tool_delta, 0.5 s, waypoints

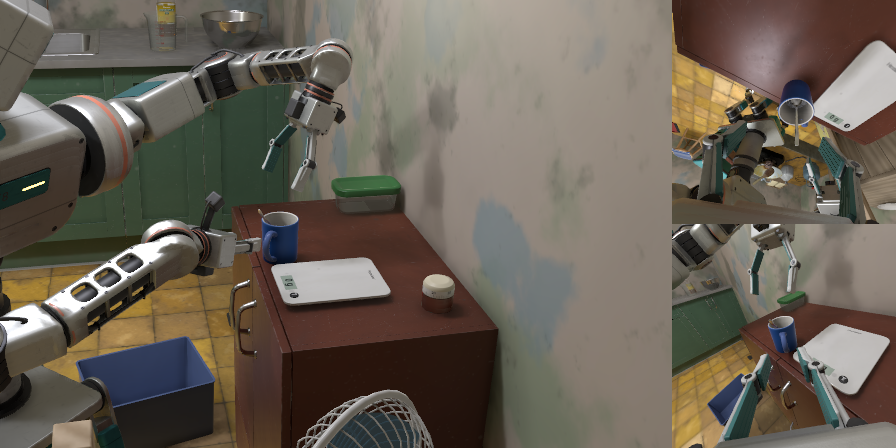R -160 675 1403, 34 35 87, 93 0 -36, 46. L -92 613 1604, -37 90 -24, 54 0 -84, 118. Camera 796, 1 41 91, 100 -4 0

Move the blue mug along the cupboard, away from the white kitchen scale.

R500500500 L501523522505543518500
